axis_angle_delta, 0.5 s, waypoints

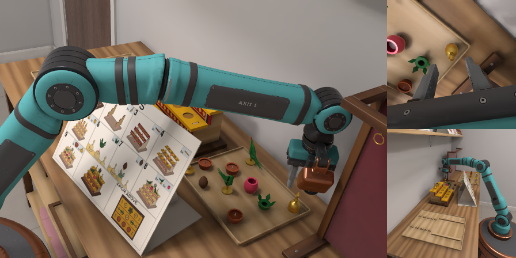R 948 -115 858, 0 0 -100, 94 -34 0, 47. Base. Camera 457 -769 1543, 23 78 -59, 97 -21 10

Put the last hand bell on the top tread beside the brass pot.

position: 0.0 0.2 -3.3; rotation: 0.02 0.08 -1.00 0.5; gripper: 3.9
base: 0.0 0.0 0.0
